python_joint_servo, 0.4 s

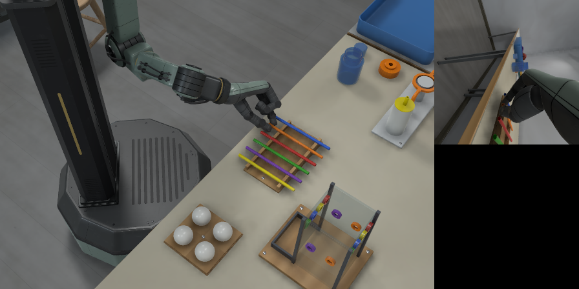R joints 58 -12 129 49 -81 -105, 429 -246 789, 53 -47 -71, 74 67 11, 0, tips 19 44 149, 22 67 151, 8 52 85, -13 49 76. Torso joints 523. Base. Camera 217 -1129 1903, 5 59 -80, 100 -9 -1
arm.servo_j([1.010, -0.208, 2.251, 0.859, -1.410, -1.834])
arm.gripper.move(0.000)
arm.move_thumb(0.019, 0.044, 0.149)
arm.move_index(0.022, 0.067, 0.151)
arm.move_middle(0.008, 0.052, 0.085)
arm.move_ring(-0.013, 0.049, 0.076)
torso.move(0.523)
base.move(0.000, 0.000, 0.000)

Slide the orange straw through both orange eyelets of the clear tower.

arm.servo_j([0.879, -0.114, 2.326, 0.631, -1.371, -1.532])
arm.move_thumb(0.020, 0.046, 0.148)
arm.move_index(0.022, 0.065, 0.150)
arm.move_middle(0.008, 0.052, 0.086)
